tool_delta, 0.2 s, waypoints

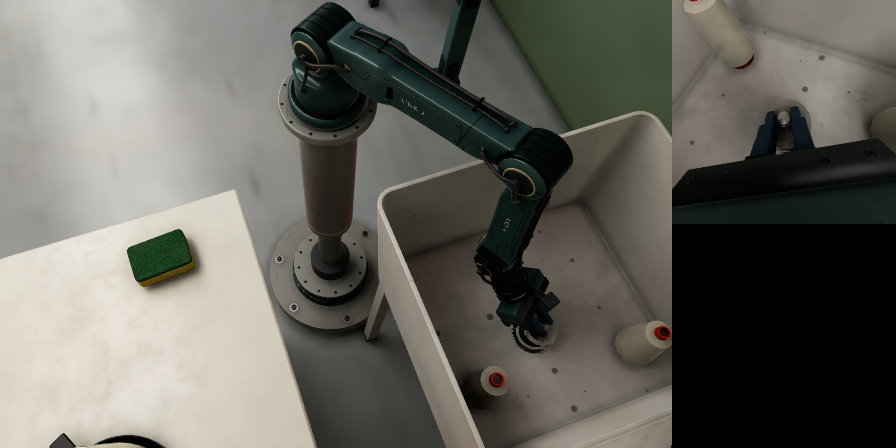R 413 1117 298, 59 72 -37, -53 0 -85, 19. Camera 1196, 0 91 42, 100 0 0

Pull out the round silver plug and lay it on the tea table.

R529519455498500502481
